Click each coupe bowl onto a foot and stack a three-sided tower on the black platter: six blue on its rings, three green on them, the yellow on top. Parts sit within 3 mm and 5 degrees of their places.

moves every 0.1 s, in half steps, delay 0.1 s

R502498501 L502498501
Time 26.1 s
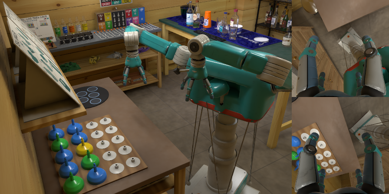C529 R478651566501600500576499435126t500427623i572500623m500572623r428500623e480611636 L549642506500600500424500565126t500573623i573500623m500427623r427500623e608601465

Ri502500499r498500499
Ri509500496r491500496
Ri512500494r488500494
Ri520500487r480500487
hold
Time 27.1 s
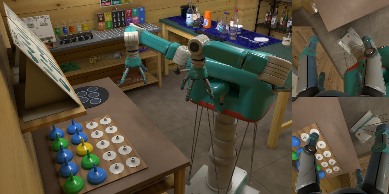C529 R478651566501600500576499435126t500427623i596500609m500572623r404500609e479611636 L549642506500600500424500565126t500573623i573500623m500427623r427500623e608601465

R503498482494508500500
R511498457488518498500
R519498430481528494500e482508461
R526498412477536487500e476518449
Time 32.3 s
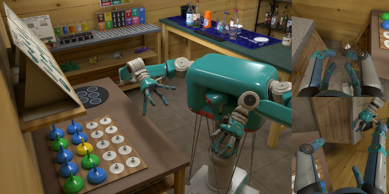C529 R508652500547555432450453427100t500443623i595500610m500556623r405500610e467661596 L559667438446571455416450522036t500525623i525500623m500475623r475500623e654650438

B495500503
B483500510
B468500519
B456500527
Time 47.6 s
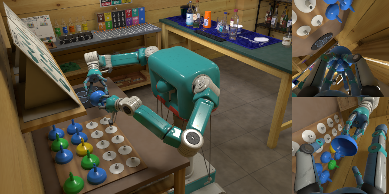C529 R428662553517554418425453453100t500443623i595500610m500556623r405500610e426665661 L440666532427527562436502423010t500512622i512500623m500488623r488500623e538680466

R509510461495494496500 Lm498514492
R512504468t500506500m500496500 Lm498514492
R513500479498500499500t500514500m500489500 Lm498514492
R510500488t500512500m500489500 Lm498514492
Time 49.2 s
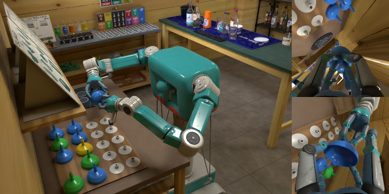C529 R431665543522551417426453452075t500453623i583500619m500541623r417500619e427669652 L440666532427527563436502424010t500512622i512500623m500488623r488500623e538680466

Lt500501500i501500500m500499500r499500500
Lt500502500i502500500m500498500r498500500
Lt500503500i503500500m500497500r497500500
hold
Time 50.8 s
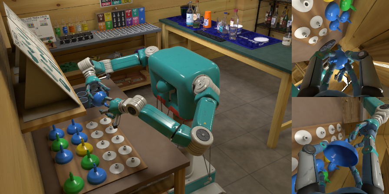C529 R433667542538556426448447433076t500453623i581500620m500542623r419500620e428668645 L445665517427541555437492423035t500524623i525500623m500475623r476500623e545672461

R538512463506442542500 L460500444432502484500
R538512463507446546500 L460502446431506486500
R540512464506450550500 L459502448430510490500
R540512464507456554500 L459502448431516492500
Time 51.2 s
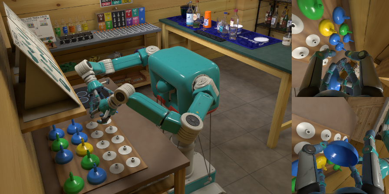C529 R441670534547573450499443418076t500453623i581500620m500542623r419500620e433659626 L436667504434570527433462436035t500524623i525500623m500475623r475500623e534657464

R542512464506460558500 L459504448433522493500
R542514464503464561500 L459506448435526495500
R541516466502468563500e530460461 L457504448436532498500
R535520473500474565500e525464472 L460504446440538499500e479488515
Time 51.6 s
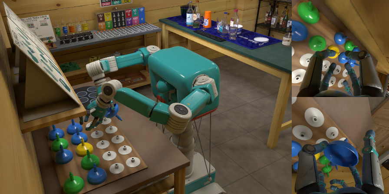C529 R449674527524591465547458423076t500453623i581500620m500542623r419500620e440650613 L426669492439579497424441473035t500524623i525500623m500475623r475500623e524649470

R529524479498476564500 L460506446444540498500
R522526488496480557500 L459504448446542499500
R514532496496486547500 L463510449451542498500
R507524498499492533500 L469504457461538499500
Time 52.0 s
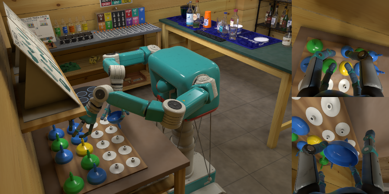C529 R454680522486593467574488434076t500453623i581500620m500542623r419500620e444644608 L417671480437575482423441523036t500524623i525500623m500475623r475500623e519647473

R506512500498494520500 L480500469473528500500
L489498482483518501500
R499498502499500502500 L493498494492508500500
R499498502 L498498499
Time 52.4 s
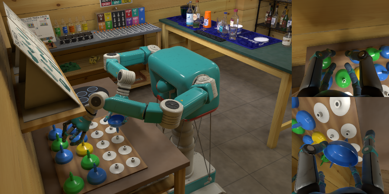C529 R454684521471589465579501438076t500453623i581500620m500542623r419500620e445644608 L411672472433571480431450552036t500524623i525500623m500475623r475500623e518648474

hold
hold
hold
hold
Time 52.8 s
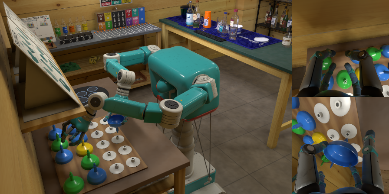C529 R454684521471589465578501438076t500453623i581500620m500542623r419500620e445644608 L410672472433571480431451553036t500524623i525500623m500475623r475500623e518648474

R501504502
R499514502
R497520503
R499524504499500502500
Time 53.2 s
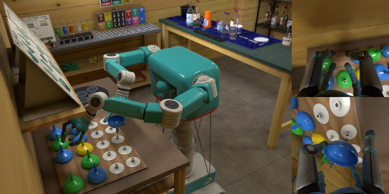C529 R454686522471589465578501438076t500453623i581500620m500542623r419500620e445645608 L411672472433571480431450553036t500524623i525500623m500475623r475500623e518648474

R499522502
R502518501
R502512501
R502506501
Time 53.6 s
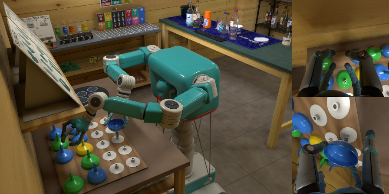C529 R453691522471589465578501438076t500453623i581500620m500542623r419500620e444648608 L411672472433571480431450553036t500524623i525500623m500475623r475500623e518648474

hold
hold
hold
R501500502t500505500i502500499m500492499r498500499
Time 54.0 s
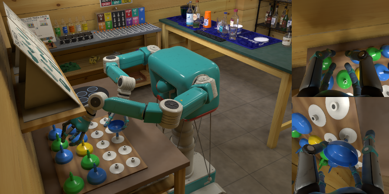C529 R453693522471589465578501438076t500453623i581500620m500542623r419500620e444648608 L411672472433571480431450553036t500524623i525500623m500475623r475500623e518648474

R501502502t500499500i501500500m500499500r499500500
Rt500499500m500501500
Rt500498500m500503500
R499496502t500497500i499500500m500504500r501500500
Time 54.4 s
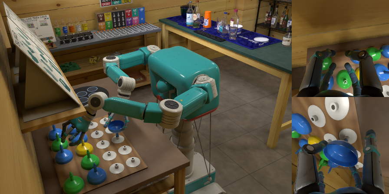C529 R453693522471589465578501438079t500451623i581500620m500543623r419500620e444649608 L410672472433571480431450553036t500524623i525500623m500475623r475500623e518648474

R499490504498500501500t500493500i504500497m500511500r496500497
R496478505t500491500i510500493m500512500r490500493
R491468508499500502500t500496500i511500493r489500493
R477478520i511500492r489500492
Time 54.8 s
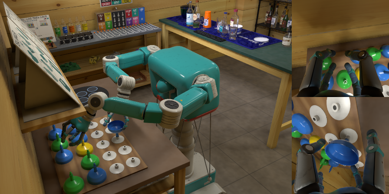C529 R452690523470588464578501438098t500443623i586500616m500554623r414500616e443647610 L410672472433571480431450553036t500524623i525500623m500475623r475500623e518648474

R464496531
R459518534i505500496r495500496
R462536530e475514534
R475542522e482520526
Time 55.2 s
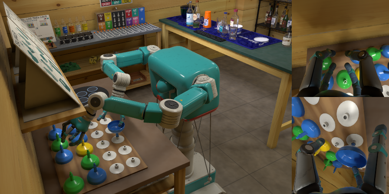C529 R445691528470588464578501438100t500443623i595500610m500556623r405500610e439648616 L410672472433571480431450553036t500524623i525500623m500475623r475500623e518648474

R488538513
R493542508
R494542507
R496538507
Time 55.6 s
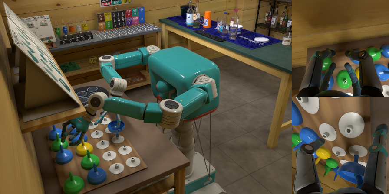C529 R441699531470588463578501438101t500443623i595500609m500557623r405500609e436653620 L411672472433571480431450553036t500524623i525500623m500475623r475500623e518648474

Rm500497502
Rm500495503
Rm500494503
R504522501m500493504
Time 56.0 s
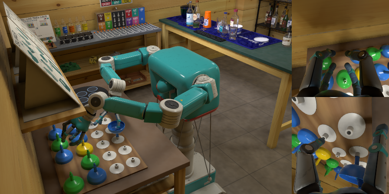C529 R440701532472587460578497438105t500443623i595500609m500561621r405500609e434655622 L411672472433571479431450553036t500524623i525500623m500475623r475500623e518648474

R509490497m500492504
R518458489m500491504
R529438479m500492502
R539438474m500500499
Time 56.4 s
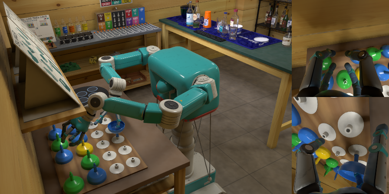C529 R442697531471588463578499438099t500443623i595500609m500555624r405500609e436652619 L410672472433571480431451553036t500524623i525500623m500475623r475500623e518648474

R545464469m500503499
R546488466m500504499
R532510476
R515522490t500505500m500498499
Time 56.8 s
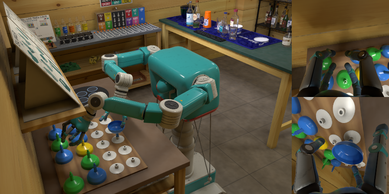C529 R451689524470588464578501438099t500443623i595500609m500555624r405500609e442647611 L410672472433571480431450553036t500524623i525500623m500475623r475500623e518648474

R507520498500502500500t500513500m500490499
R502512501500506500500m500489500
R502504501t500508500m500488500
Rt500504500m500488500
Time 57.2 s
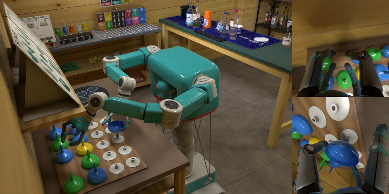C529 R452694522469588465577502436082t500454623i595500609m500548623r405500609e444649608 L410672472433571480431450553036t500524623i525500623m500475623r475500623e518648474

Rt500495500m500496500
R502496501t500500499i499500501m500492499r501500501
R502488501t500506499i495500504m500489498r505500504
R499478502i493500506m500491499r507500506
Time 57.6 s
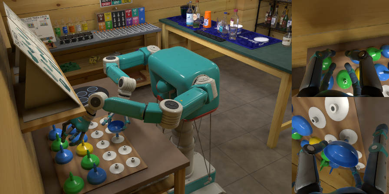C529 R453694522469588465577502436080t500451623i595500609m500544623r405500609e444649608 L411672472433571480431450553036t500524623i525500623m500475623r475500623e518648474

R495466509t500513499m500487498e495474511
R487456521500504500500i495500504m500486498r505500504e488474519
R470456543500508500500i496500503r504500503e474480538
R455466568500512500500i496500502r504500502e460482559
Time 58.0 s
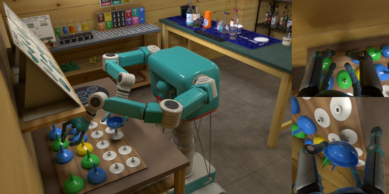C529 R451687524468588465576501435076t500453623i589500615m500543623r411500615e443645610 L411672472433571480431450553036t500524623i525500623m500475623r475500623e518648474

R440476591500516500500
R429486604500518500500
R424488609500518500500i495500503m500485498r505500503
R426490609500518500500
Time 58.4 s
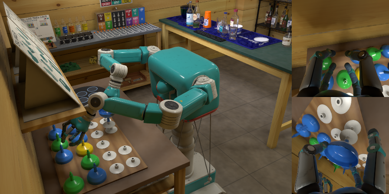C529 R438682543465588468568501427076t500454623i584500617m500543623r416500617e433642628 L410672472433571480431450553036t500524623i525500623m500475623r475500623e517648474

R426490609500518500500i494500503r506500503
R425490611502520501500e482496609
R426488609502520501500e491494608
R426488609500518500500i497500501r503500501e500494611
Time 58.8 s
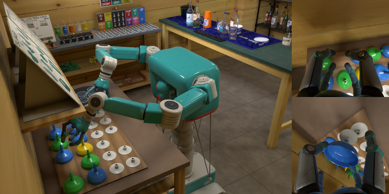C529 R420680571460588474555501417076t500454623i578500621m500543623r422500621e426642658 L410672472433571480431450553036t500524623i525500623m500475623r475500623e518647474

R426492609500518500500
R424494609500518500500
R424490607500518500500
R426494609502520501500 L503496503
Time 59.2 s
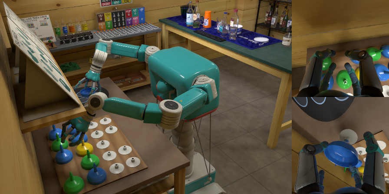C529 R405679593457588479545500411076t500454623i576500622m500543623r424500622e428642676 L410672472433571480431450553036t500524623i525500623m500475623r475500623e518648474

R426496609502520501500 L500502508
R424498609500520500500e531492570 L492508519
R425500605500518500500 L485516537
R427502599500516500500 L478524554499500502500
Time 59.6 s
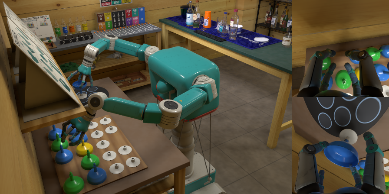C529 R388679618455588486531500405076t500454623i575500622m500543623r425500622e435641693 L410673474433571480431450553036t500524623i525500623m500475623r475500623e517649475

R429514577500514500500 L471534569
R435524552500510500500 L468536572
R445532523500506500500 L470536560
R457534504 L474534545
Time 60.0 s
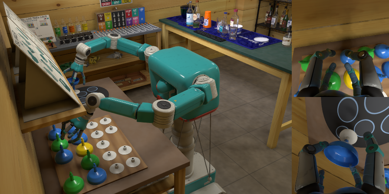C529 R373682635454588490521500402076t500454623i575500622m500543623r425500622e438643699 L404680488432571480432450553036t500524623i525500623m500475623r475500623e510652481

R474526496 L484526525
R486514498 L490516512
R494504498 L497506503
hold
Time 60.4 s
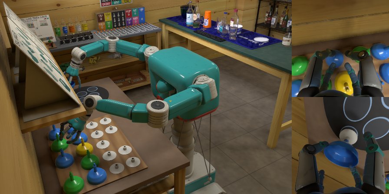C529 R365688636454588490520500402076t500454623i575500622m500543623r425500622e435646696 L399687494432571479432450553036t500524623i525500623m500475623r475500623e506655486

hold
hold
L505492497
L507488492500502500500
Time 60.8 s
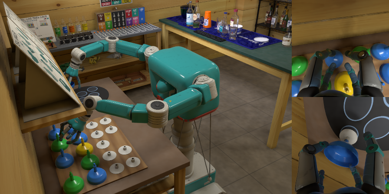C529 R365689636454588490520500402076t500454623i575500622m500543623r425500622e435646696 L399687494432571480432450553036t500524623i525500623m500475623r475500623e505655486

L509488484
L511492478
L511502476
L511510478
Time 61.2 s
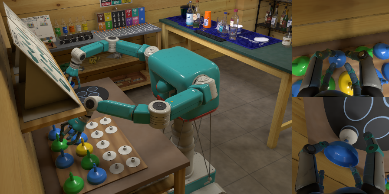C529 R365689636454588491520500402076t500454623i575500622m500543623r425500622e435646696 L401686490432571480432450554036t500524623i525500623m500475623r475500623e507654483

L508510488
L504504495
hold
hold
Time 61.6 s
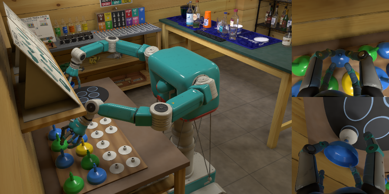C529 R365689636454588491520500402076t500454623i575500622m500543623r425500622e435646696 L402688487432571480432450554036t500524623i525500623m500475623r475500623e509656482

hold
R500506500 L500504500
R501514498502500499500 L497514497
R499518498 L491528495
R499518498502500499500 L487536496
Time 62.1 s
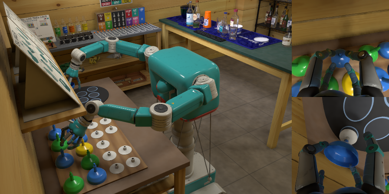C529 R365691635454589491520501402076t500454623i575500622m500543623r425500622e435647696 L401690487432571480432450554036t500524623i525500623m500475623r475500623e509657482

R500512500 L486536498
R502506501 L487534496t500497501i495500500m500505500r504500500
R502500501 L488530497t500496501i494500500m500506500r505500500
L492524498t500495500i494500500m500506500r505500500
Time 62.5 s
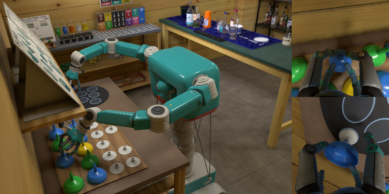C529 R364694635455589492520502402076t500454623i575500622m500543623r425500622e434649695 L398699486432571480432450554034t500524623i524500624m500476623r476500623e506661485

L496512501t500494500i494500500m500506500r505500500
Rt500507500m500489499 L498502499t500494500i494500500m500506500r505500500
Rt500502500m500496500 Lt500495500i494500500m500506500r505500500
Rt500499500m500501500 Lt500494499i494500499m500506499r505500500
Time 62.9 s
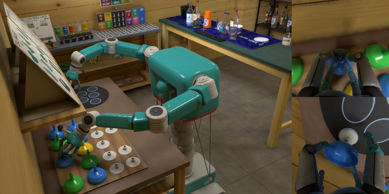C529 R364694635455589492520502402076t500454623i575500622m500543623r425500622e434649695 L396702486432571480432450554020t500517624i517500624m500483624r482500623e505663487

Rt500498500m500502500 Lt500500499i498500499m500506499r505500500
Rt500498500m500503500 Lt500500499m500506500r505500500
Rt500497501m500504500 Lm500501500r505500500
Rt500491500i510500495m500512500r490500495 Lt500495498i493500497m500505497r504500497
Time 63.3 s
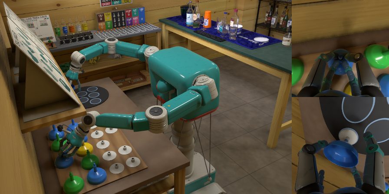C529 R364694635455589492520502402081t500451623i575500622m500545623r425500622e434649695 L396702486432571480432450554015t500516624i516500624m500488624r487500624e505663487

Rt500490500i514500492r486500492 Lt500491496i488500494m500509494r509500494
Rt500494499i512500493r488500493 Lt500491496i486500494m500511494r510500494
Rt500499500i510500493r490500493 Li488500494m500509495r508500496
Rt500502500i508500494m500501500r492500494 Li488500494
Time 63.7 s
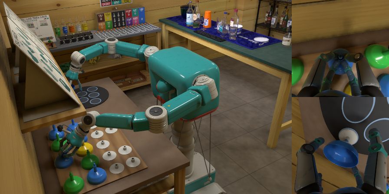C529 R364694635455589492520502402101t500441624i587500616m500556623r413500616e434649695 L396702486432571480432450554012t500515623i515500624m500489622r489500622e505663487

Rt500502500i506500495r494500495 Lt500491496i486500493m500509496r507500497
Ri505500496r495500496 Lt500490495i485500492m500510495r509500496
Ri503500498r497500498 Lt500489495i484500492
hold
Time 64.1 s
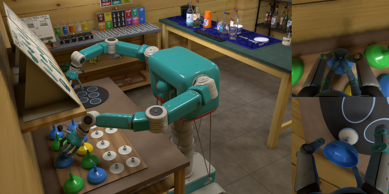C529 R364694635455589492520502402100t500444624i595500610m500557623r405500610e434649695 L396702486432571480432450554012t500515623i514500624m500490622r490500622e505663487

L500496500
R502492501 L502488501m500511494
R504482501 L506474502
R510464503 L513450506t500492496i488501494m501505497r504501498
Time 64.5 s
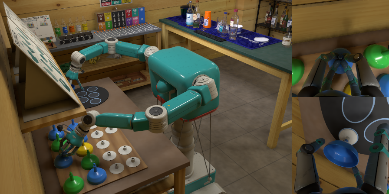C529 R364694635455589492520502402100t500444623i596500608m500557623r404500608e434649695 L396702486432571480432450554010t500515623i514500624m500491622r490500622e505662487

R521446500499502498500 L522428511i488501494m501505498r504501498
R537438488493504494500e507468504 L535416517504502499500i488501494m501505498r503501498
R550438473489508486500 L546412522511502497500i488501494m501505498r504501498
R557448454483514478500 L553426524523504492500t500491496i487501494m501506497r505501498
